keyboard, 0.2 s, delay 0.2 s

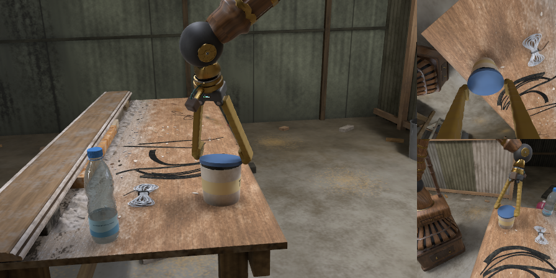R 25 335 956, 13 92 38, -94 0 33, 113. Camera 462, -1 29 96, 100 3 0

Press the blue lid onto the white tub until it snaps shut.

> f4 s1 x7
